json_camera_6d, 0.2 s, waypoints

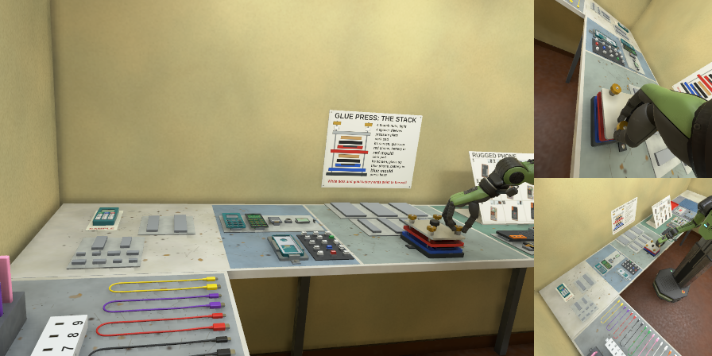R 587 152 1235, -6 95 32, -93 -17 33, 16, tips 15 28 124, 20 58 124, 3 61 125, -12 56 122. Base. Camera 478, 7 -97 -23
{"arm": {"position": [0.587, 0.152, 1.235], "rotation": [-0.365, 0.280, -0.888, -0.929, -0.167, 0.329], "gripper": 0.016, "thumb": [0.015, 0.028, 0.124], "index": [0.020, 0.058, 0.124], "middle": [0.003, 0.061, 0.125], "ring": [-0.012, 0.056, 0.122]}, "base": [0.000, 0.000, 0.000]}

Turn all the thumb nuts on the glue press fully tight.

{"arm": {"position": [0.585, 0.151, 1.236], "rotation": [-0.479, 0.172, -0.861, -0.873, -0.192, 0.448], "gripper": 0.001, "thumb": [0.019, 0.063, 0.109], "index": [0.020, 0.042, 0.117], "middle": [0.004, 0.047, 0.118], "ring": [-0.012, 0.057, 0.122]}, "base": [0.000, 0.000, 0.000]}
